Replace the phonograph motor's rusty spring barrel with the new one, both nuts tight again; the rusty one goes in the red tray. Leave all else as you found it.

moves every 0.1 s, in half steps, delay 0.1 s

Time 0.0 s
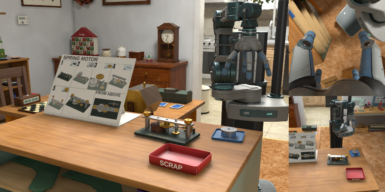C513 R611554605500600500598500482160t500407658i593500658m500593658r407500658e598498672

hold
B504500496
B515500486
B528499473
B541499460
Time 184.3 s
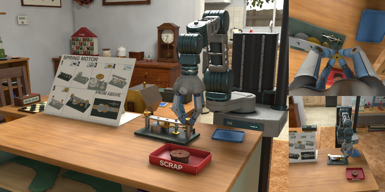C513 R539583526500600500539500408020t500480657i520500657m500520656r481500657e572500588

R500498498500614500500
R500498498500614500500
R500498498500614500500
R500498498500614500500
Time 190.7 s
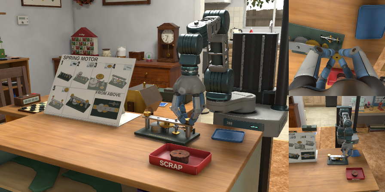C513 R539583526500600500529500404021t500480656i520500657m500520657r481500657e572500588

R500498498500616500500
R500498498500614500500
R500498498500614500500
R500498498500614500500
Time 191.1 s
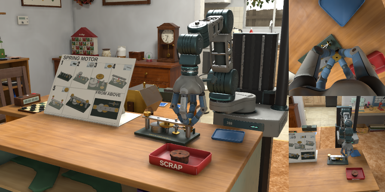C513 R539583526500600500449500414021t500480656i520500657m500520657r480500657e575500586

R500498498500614500500
R500498498500614500500
R500498498500614500500
R500498498500614500500
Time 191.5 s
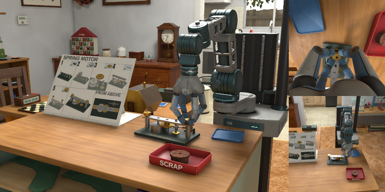C513 R539583526500600500402500480021t500480656i520500657m500520657r480500657e578499584

R500498498500614502500
R500498498500614502500
R500498498500614500500
R500498498500614500500
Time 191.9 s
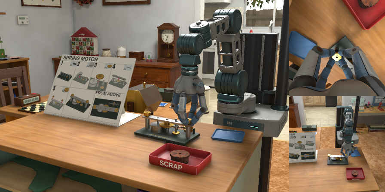C513 R539583526500600500419500559021t500480656i520500657m500520657r480500657e582499581

R500498498500616500500
R500498498500616502500t500507497i486500493m500488494r512500494
R500498498500614502500t500502499i495500498m500496498r504500498
R500498498500606500500t500499500i501500500m500501500r499500500
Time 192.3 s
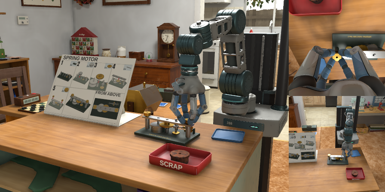C513 R539583526500600500490500600021t500480656i520500657m500520657r480500657e585500579

R500498498500568500500t500497500i503500500m500503500r497500500
R500498500500526500500t500495500i504500500m500504500r495500500
R500500500t500494501i506500500m500506500r493500500
Rr495500500
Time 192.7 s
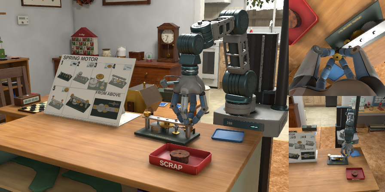C513 R539583526500600500540500592028t500477657i523500658m500524657r477500657e586500578

Rm500503500
R500500500500474500500
R500500500500430500500e487498511
R500500500500398500500
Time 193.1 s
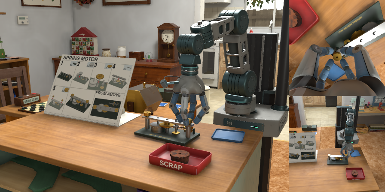C513 R539583526500600500534500594036t500473657i528500658m500528657r472500657e586500578

R498500502500388500500
R500498500500386500500
R500498500500386500500
R500500502500386500500
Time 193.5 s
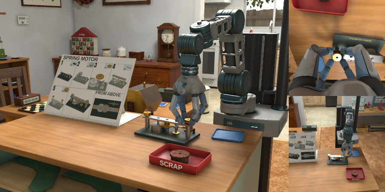C513 R539583526500600500458500591036t500473657i528500658m500528657r472500657e583500580

R500500500500386500500
R500500500500386498500
R500500500500386498500
R500500500500386500500
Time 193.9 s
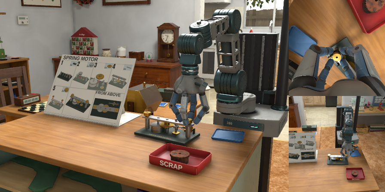C513 R539583526500600500405500530036t500473657i528500658m500528657r472500657e580499582

R500500500500384500500
R500500500500384500500
R500500500500386500500
R500500500500386500500
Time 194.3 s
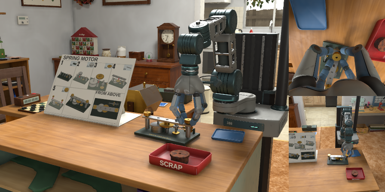C513 R539583526500600500414500449036t500473657i528500658m500528657r472500657e577499585

R500498500500386500500
R500500500500386500500
R500500500500386500500
R500500500500386500500
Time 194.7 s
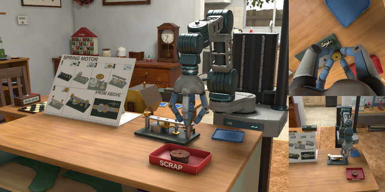C513 R539583526500600500479500402036t500473657i528500658m500528657r472500657e575500587

R500500502500386500500
R500500500500386500500
R500498500500386500500
R500500500500386500500
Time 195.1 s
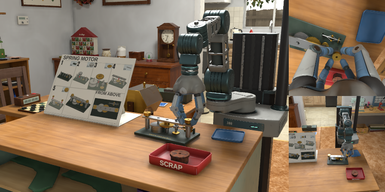C513 R539583526500600500559500419036t500473657i528500658m500528657r472500657e572500588

R500500500500386500500
R500500500500386502500
R500500500500386502500
R500500500500386500500t500505500i494500499m500496500r504500500
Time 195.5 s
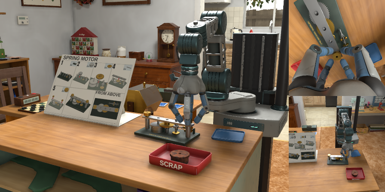C513 R539583526500600500599500489036t500473657i528500658m500528657r472500657e569501590

R500500500500388500500
R500498500500412500500t500505500i494500500m500496500r504500500
R500498500500454500500t500505500i496500500m500496500r504500500
R500500500500510500500t500505500i496500500m500496500r504500500
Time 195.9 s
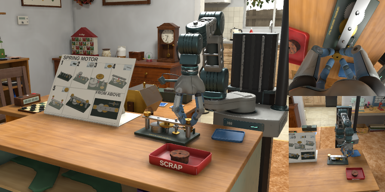C513 R539583526500600500580500561028t500477658i523500657m500524657r476500657e568501591

R500502500500568500500t500501500i499500500m500496500r504500500
R502500500500602500500m500501500r504500500
R500500500500614500500t500502499i498500499m500499499r501500500
R500500500500616500500t500508497i491500496m500492497r506500497
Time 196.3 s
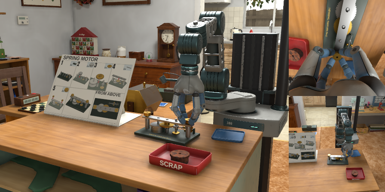C513 R539583526500600500596500529024t500479658i522500658m500522658r479500657e568501590

R500500500500616500500t500512494i484500492m500485493r513500493e505498497
R502500500500614500500t500514493i480500490m500481491r517500491
R500500500500614500500
R502498500500614500500t500513494
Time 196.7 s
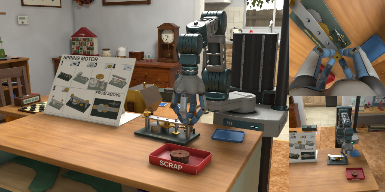C513 R539583526500600500585500448021t500481657i521500657m500520657r481500657e570500589

R502498498500614500500i482500491m500483492
R502498498500614500500
R500498498500614500500
R500498498500614500500
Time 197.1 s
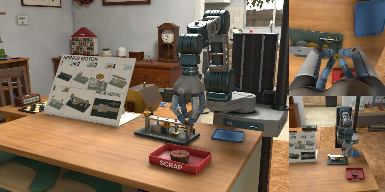C513 R539583526500600500519500402021t500481657i520500657m500520657r481500657e573500588

R500498498500614500500
R500498498498616500500
R500498498498616500500
R500498498500614500500
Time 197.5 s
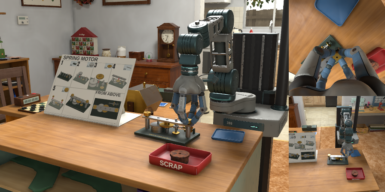C513 R539583526500600500440500420021t500481657i520500657m500520657r481500657e576499586

R500498498500614500500
R500498498500614500500
R500498498500614500500
R500498498500614500500
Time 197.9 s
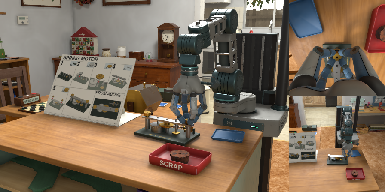C513 R539583527500600500400500491021t500481657i520500657m500520657r481500657e579499583

R498498498500614502500
R498498498500614502500
R498498498500616500500
R498500498500616500500
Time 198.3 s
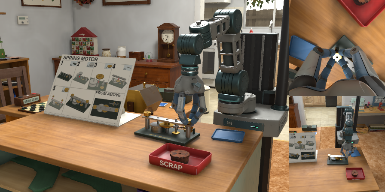C513 R539583526500600500426500567021t500481657i520500657m500520657r481500657e582499581

R498498500500614502500
R500498500500614502500t500506497i491500496m500491496r508500496
R500498500500616500500t500501500i499500500m500501500r499500500
R500498500500590500500t500498500i502500500m500502500r498500500
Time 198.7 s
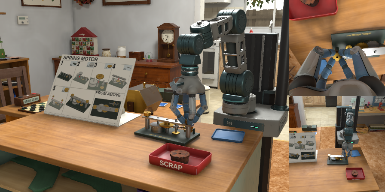C513 R539583526500600500500500600021t500481657i521500657m500521657r480500657e585500579

R500500500500544500500t500496500i504500500m500504500r496500500
R500500500500512500500t500492500i506500500m500506500r493500500
Rt500492500i506500500m500506500r493500500
Rt500496500i503500500m500503500r496500500
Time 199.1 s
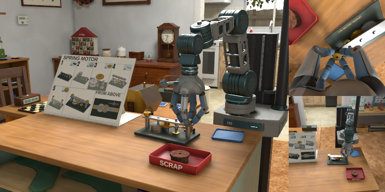C513 R539583526500600500540500591030t500476658i525500658m500525657r476500657e586500578

R500500500500492500500e494498507
R500500500500454500500
R498500502500412500500
R500500500500390500500
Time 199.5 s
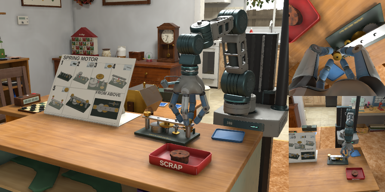C513 R539583526500600500528500596037t500472658i528500658m500528657r472500657e585500578

R500500500500386500500
R500500500500384500500
R500500502500384500500
R500500502500386500500
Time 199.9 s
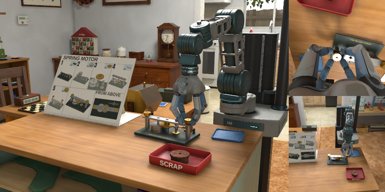C513 R539583526500600500449500586037t500472658i528500658m500528657r472500657e583500580

R500500500500386500500
R500500498500386498500
R500500500500386498500
R500500500500386500500
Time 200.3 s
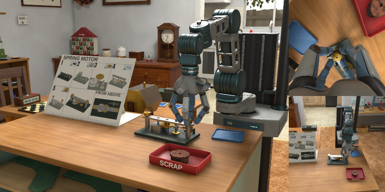C513 R539583526500600500402500520037t500472658i528500658m500528657r472500657e580499582

R500500500500386500500
R500498500500386500500
R500500500500386500500
R500500500500386500500
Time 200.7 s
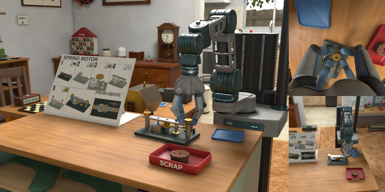C513 R539583526500600500419500441037t500472658i528500658m500528657r472500657e577499585

R500500500500386498500
R500500500500386498500
R500500502500386500500
R500500500500386502500
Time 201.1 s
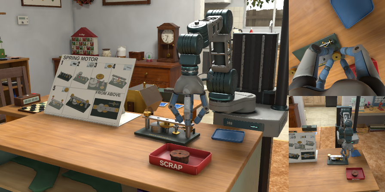C513 R539583526500600500489500401037t500472658i528500658m500528657r472500657e574500587

R500500500500386500500
R500500500500386500500
R500500500500386500500
R500498500500386500500
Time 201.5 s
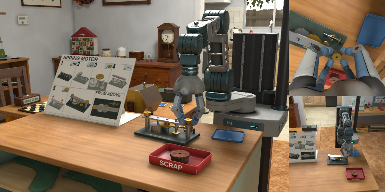C513 R539583526500600500566500425037t500472658i528500658m500528657r472500657e571500588

R500498500500386500500
R500500500500386500500
R500502500500386500500t500505500i495500500m500495500r504500500
R500500500500386500500
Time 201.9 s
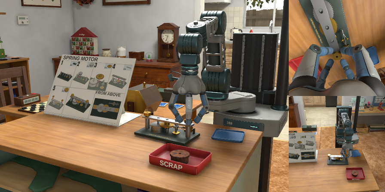C513 R539583526500600500600500499037t500472658i528500658m500528657r472500657e569501589

R500498500500396500500t500505500i495500500m500495500
R500500502500434500500t500505500i495500500m500495500r504500500
R500500500498472500500t500505500i495500500m500495500r504500500
R500500500t500505500i497500500m500495500
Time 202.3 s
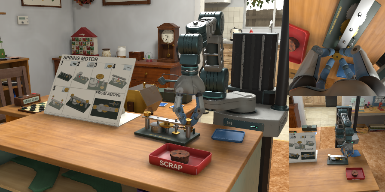C513 R539583526500600501578500563026t500478658i523500658m500522657r476500657e567501590

Rt500500499i500500499m500500499r504500500
Rm500500499r502500500
Rt500511495i484500493m500485493r512500495
Rt500520490i471500484m500472485r524500486
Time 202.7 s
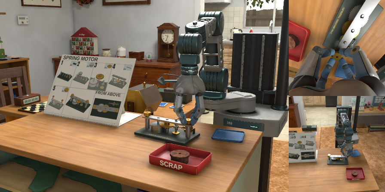C513 R539583526500600500576500565025t500478658i523500658m500522658r479500658e567501591

R500500500500524500500t500520491i471500485m500472485r524500486
R500500500500568500500i473500485
R500498500500602500500t500519490i472500484m500472484r525500485
R500498500500614500500t500521488i468500481m500469481r528500482
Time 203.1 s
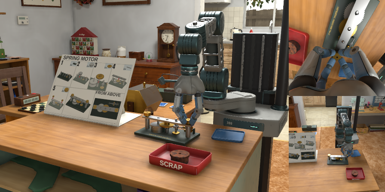C513 R539583526500600500588500547020t500481657i520500657m500520657r481500657e568501590

R500500500500614500500t500524486i465500477m500466477r531500479e505500495
R500500500500614500500i464500476m500464476r533500478
R500498498500616500500t500524486
R500498498500616500500
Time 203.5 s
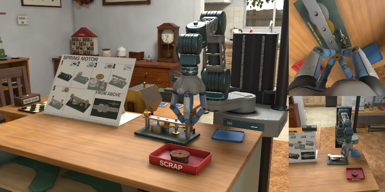C513 R539583526500600500595500467019t500481657i520500657m500519657r481500657e569501590

R500498498500614500500
R500498498500614500500
R500498498500614500500
R500498498500614500500
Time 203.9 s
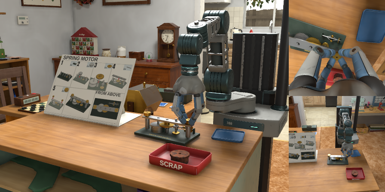C513 R539583526500600500539500408019t500481657i520500657m500519657r481500657e572500588

R500498498500614500500
R500498498500614500500
R500498498500614500500
R500498498500616500500
